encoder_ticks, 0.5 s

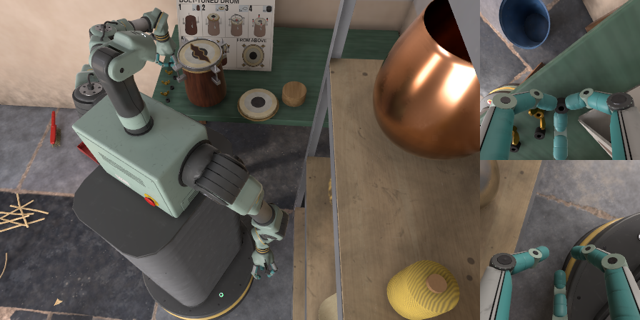R joints 17 19 -108 39 -134 47 117, 88 -314 333, -34 -25 -91, -28 95 -15, 36, tips 0 -26 146, 22 13 147, -22 13 147. L joints 77 50 -96 53 -112 86 -1, 555 494 774, -1 0 -100, 93 36 -1, 13, tips 0 16 132, 12 -6 132, -12 -6 132. Torso joints 338. Base. Camera -224 -482 1839, 42 33 -85, 56 -83 -4
2239,2269,815,2487,519,2578,3376,36,0,-26,146,22,13,147,-22,13,147,2920,2619,952,2654,777,3022,2041,13,0,16,132,12,-6,132,-12,-6,132,338,0,0,2048

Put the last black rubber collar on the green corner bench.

2239,2269,815,2486,519,2578,3376,36,0,-26,147,23,13,147,-22,13,147,2898,2610,960,2637,783,2997,2044,0,0,13,130,7,-3,128,-7,-4,129,338,0,0,2048
